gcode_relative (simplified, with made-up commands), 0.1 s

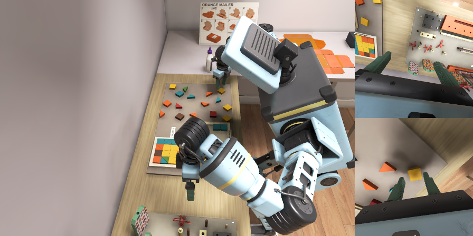R 337 -379 866, 0 0 -100, -64 -77 0, 47. L 451 435 1124, 0 0 -100, 0 100 0, 110. Base. Camera 418 873 1831, 11 -70 -70, -99 -11 -4

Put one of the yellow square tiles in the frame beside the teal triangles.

T1 G91 G1 X-1.0 Y0.7 Z-3.1
